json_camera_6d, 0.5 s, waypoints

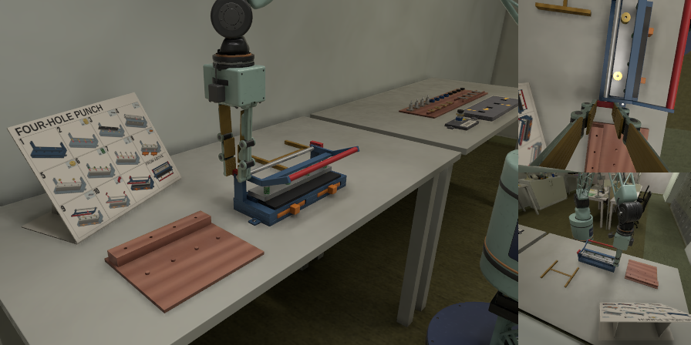R -53 -11 972, 1 92 39, 71 27 -65, 38. Base. Camera 486, 0 -92 -39
{"arm": {"position": [-0.053, -0.011, 0.972], "rotation": [0.706, -0.282, 0.650, 0.708, 0.273, -0.651], "gripper": 0.038}, "base": [0.000, 0.000, 0.000]}

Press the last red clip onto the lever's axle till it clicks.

{"arm": {"position": [-0.053, -0.061, 0.950], "rotation": [0.705, -0.277, 0.652, 0.709, 0.276, -0.649], "gripper": 0.049}, "base": [0.000, 0.000, 0.000]}
